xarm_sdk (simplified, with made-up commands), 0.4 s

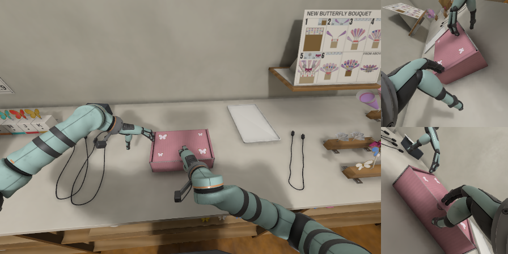R 447 -10 891, 42 11 -90, 87 24 43, 45, tips 13 11 104, 18 67 105, 3 69 105. L 536 165 905, 3 -6 -100, -35 94 -7, 81, tips 13 11 103, 18 -89 104, 3 -91 105. Base. Camera 146 -6 1369, 71 -6 -70, -7 -100 1
right.set_servo_cartesian([446.5, -10.1, 890.7, 154.6, 0.3, 105.4])
right.set_gripper_position(472)
right.move_thumb(12.9, 11.0, 104.5)
right.move_index(18.0, 67.3, 105.3)
right.move_middle(3.3, 69.3, 105.5)
left.set_servo_cartesian([535.7, 165.3, 904.7, -176.1, 0.4, -159.5])
left.set_gripper_position(850)
left.move_thumb(12.8, 10.6, 103.2)
left.move_index(17.7, -88.9, 103.9)
left.move_middle(2.6, -90.9, 105.2)
base.move(0.0, 0.0, 0.0)

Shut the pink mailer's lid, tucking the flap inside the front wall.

right.set_servo_cartesian([446.7, -9.4, 891.7, 154.9, 0.1, 105.5])
right.set_gripper_position(499)
right.move_thumb(12.9, 7.0, 104.5)
right.move_index(18.0, 71.5, 105.9)
right.move_middle(4.0, 68.0, 105.4)
left.set_servo_cartesian([535.6, 165.5, 907.8, -176.3, 0.3, -159.6])
left.move_thumb(12.8, 7.6, 104.2)
left.move_index(17.6, -88.7, 104.1)
left.move_middle(4.1, -85.3, 105.0)
base.move(-0.1, 0.1, 0.0)
